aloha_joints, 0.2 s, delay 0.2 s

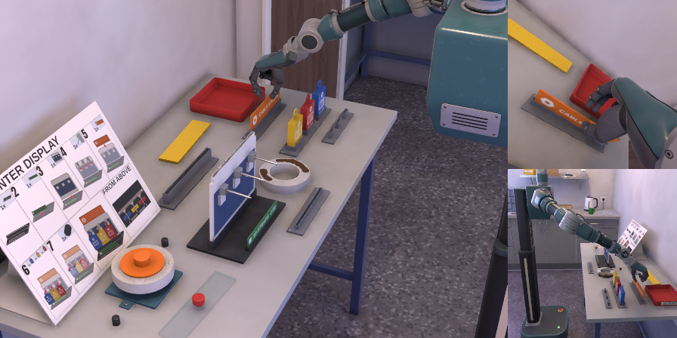R joints 68 57 -99 62 86 -17 9, 646 -424 874, 9 1 -100, 100 2 9, 24, tips 15 27 124, 24 66 126, 6 67 125, -10 40 66, -22 39 59. Torso joints 801. Base. Camera -108 1357 1893, 34 -76 -55, -91 -41 0
[1.183, 1.001, -1.736, 1.074, 1.499, -0.299, 0.158, 0.25, 0.015, 0.027, 0.124, 0.024, 0.066, 0.126, 0.006, 0.067, 0.125, -0.010, 0.040, 0.066, -0.022, 0.039, 0.059, 0.801, 0.000, 0.000, 0.000]

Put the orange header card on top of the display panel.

[1.143, 0.963, -1.725, 1.017, 1.528, -0.278, 0.116, 0.09, 0.015, 0.035, 0.124, 0.024, 0.056, 0.126, 0.006, 0.058, 0.125, -0.010, 0.040, 0.066, -0.022, 0.039, 0.059, 0.801, 0.000, 0.000, 0.000]
